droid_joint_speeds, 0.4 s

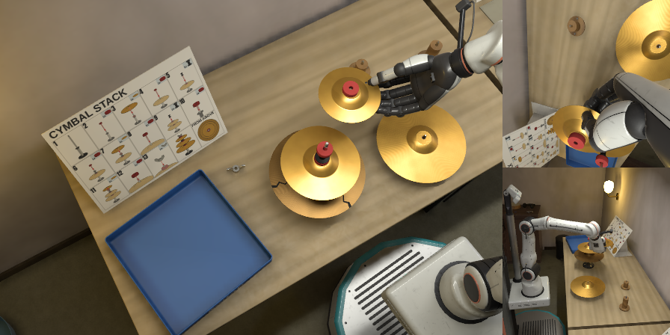R joints 22 -4 96 13 95 59, 599 18 310, 48 86 -19, 2 -23 -97, 0, tips 29 85 158, 30 99 179, 6 96 178, -18 97 173, -39 99 155. Torso joints 341. Camera 253 585 1335, 29 -20 -94, -55 -83 0

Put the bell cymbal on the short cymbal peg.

[0.15, 0.22, 0.17, 0.25, -0.46, -0.01, 1.00, 0.000, 0.000, 0.000, 0.000, 0.000, 0.000, 0.000, 0.000, 0.000, 0.000, 0.000, 0.000, 0.000, 0.000, 0.000, 0.000]
